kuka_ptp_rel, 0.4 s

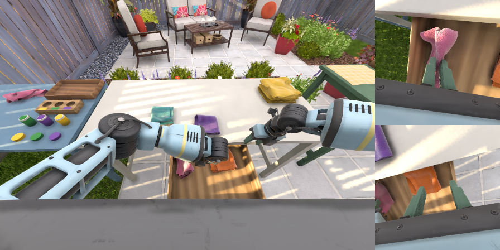R joints 115 61 -118 113 -102 53 55, 463 -295 859, 18 16 -97, 1 -99 -16, 48. L joints 92 -7 -110 79 -117 97 90, 415 -14 780, 21 44 -87, -2 -89 -46, 10. Torso joints 452. Base. Head 0 52. Camera 162 0 1361, 62 0 -78, 0 -100 0

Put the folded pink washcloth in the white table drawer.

L: PTP_REL {A1 -3.19, A2 -3.73, A3 -0.64, A4 -8.25, A5 -1.55, A6 -4.37, A7 -2.35}
L: GRIP(7.1)
